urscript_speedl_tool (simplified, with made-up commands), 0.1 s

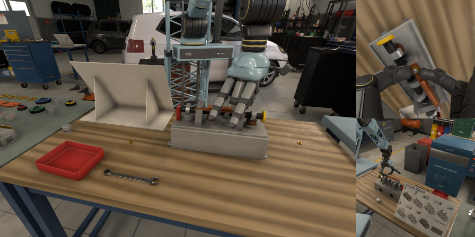R 203 233 499, 0 100 0, -68 0 -73, 12, tips 0 -19 158, 30 122 160, 0 17 160, -30 124 157. Base. Camera 394, 0 47 88, 100 0 0

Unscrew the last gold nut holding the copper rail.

speedl(in_tool([-0.002, -0.003, -0.003, 0.00, 0.00, 0.00]), a=5)
rq_move(234)
set_thumb([0.000, 0.012, -0.001])
set_index([0.000, 0.000, 0.000])
set_middle([0.000, 0.000, 0.000])
set_ring([0.000, 0.000, 0.000])
set_base([0.000, 0.000, 0.00])
